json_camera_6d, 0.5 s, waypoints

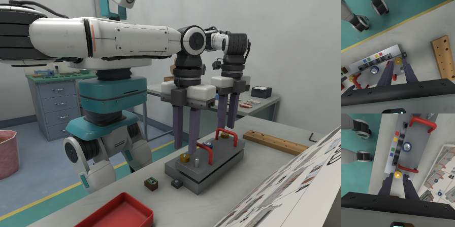R 39 87 484, 0 95 32, 79 20 -58, 33. L 188 41 621, -1 95 32, 87 -15 47, 33. Base. Camera 344, 1 -95 -32
{"right": {"position": [0.039, 0.087, 0.484], "rotation": [0.616, -0.249, 0.747, 0.787, 0.200, -0.583], "gripper": 0.033}, "left": {"position": [0.188, 0.041, 0.621], "rotation": [-0.491, -0.283, 0.824, 0.871, -0.152, 0.467], "gripper": 0.033}, "base": [0.000, 0.000, 0.000]}

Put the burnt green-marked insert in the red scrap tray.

{"right": {"position": [-0.006, 0.094, 0.470], "rotation": [0.662, -0.232, 0.713, 0.749, 0.219, -0.625], "gripper": 0.050}, "left": {"position": [0.164, -0.007, 0.648], "rotation": [-0.368, -0.299, 0.880, 0.930, -0.113, 0.350], "gripper": 0.068}, "base": [0.000, 0.000, 0.000]}
